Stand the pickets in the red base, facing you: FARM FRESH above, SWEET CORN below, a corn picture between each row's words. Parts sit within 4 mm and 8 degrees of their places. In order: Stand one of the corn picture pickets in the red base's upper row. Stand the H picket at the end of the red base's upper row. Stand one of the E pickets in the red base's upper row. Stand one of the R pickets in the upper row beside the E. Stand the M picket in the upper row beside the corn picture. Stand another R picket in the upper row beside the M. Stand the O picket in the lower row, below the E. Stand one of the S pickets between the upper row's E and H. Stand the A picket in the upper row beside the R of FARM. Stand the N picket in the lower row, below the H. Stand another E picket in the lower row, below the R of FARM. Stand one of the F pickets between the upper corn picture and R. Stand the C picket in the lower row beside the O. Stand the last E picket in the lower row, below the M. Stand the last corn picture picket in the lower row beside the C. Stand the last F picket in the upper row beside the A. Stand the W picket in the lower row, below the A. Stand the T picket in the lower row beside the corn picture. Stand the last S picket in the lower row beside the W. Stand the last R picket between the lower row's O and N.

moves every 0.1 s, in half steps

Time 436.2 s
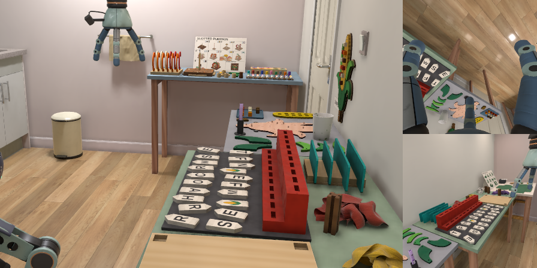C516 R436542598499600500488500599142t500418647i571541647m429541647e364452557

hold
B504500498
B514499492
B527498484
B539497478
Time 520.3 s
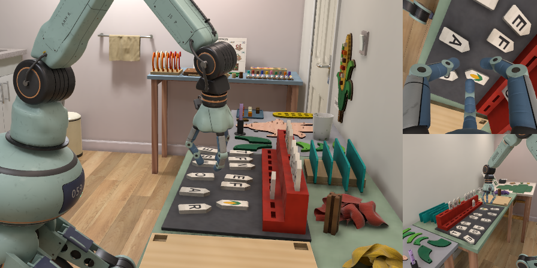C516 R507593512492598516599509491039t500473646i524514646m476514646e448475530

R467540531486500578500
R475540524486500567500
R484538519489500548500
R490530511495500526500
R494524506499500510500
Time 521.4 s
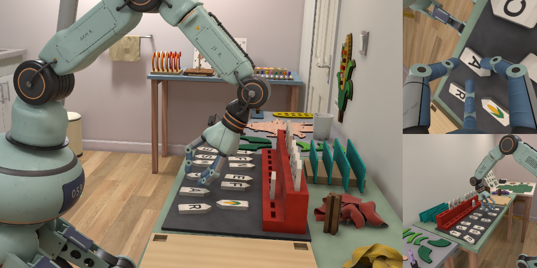C516 R500604516449586507585552489039t500473646i524514646m476514646e469494530

R503532498500498500500
R502520499
R500512500
R500508500
hold
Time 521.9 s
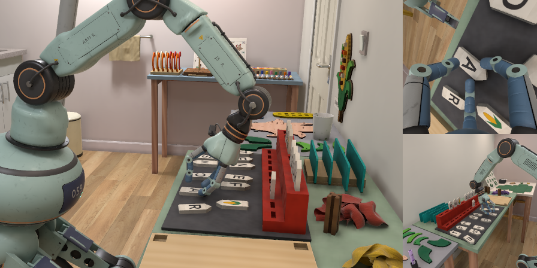C516 R501610516449586507585552490039t500473646i524514646m476514646e471497530

R500502500
hold
hold
R503498501t500506500i496497500m505497500
Rt500512500i490494500m510494500
R502500499t500504500i497498500m503498500
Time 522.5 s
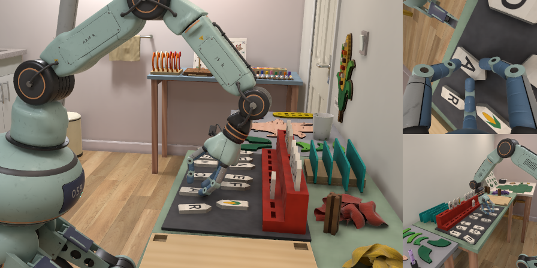C516 R501610516449586507585552490030t500478647i520511647m480512647e471497530

R502500499t500504499i494497498m506496498
Rt500504498i492496496m508496496
hold
hold
Rt500501499
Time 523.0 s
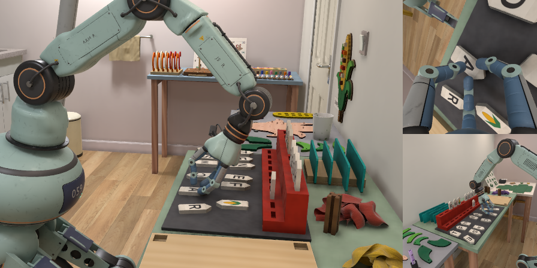C516 R501610516449586507585552490023t500485645i519508646m481508646e471497530

hold
R500492500
R500478504
R510462517495500491500
R525448538488500479500
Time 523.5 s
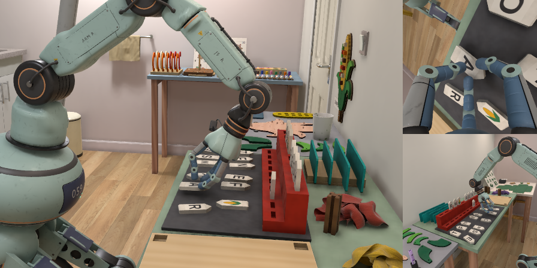C516 R502606517451587505586549489022t500485644i519508646m480508646e469494531

R543440560479500461500
R560440576468500442500
R568444585465500430500
R568450590470498427500
R567456588479496431500
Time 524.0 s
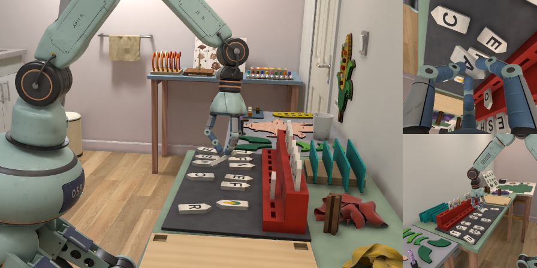C516 R519591537502598479598494483022t500485644i519508646m481508646e450474547

R567462584486496438500
R564470576493494446500
R560476569496492451500
R555478560499492456500
R551482554501492460500
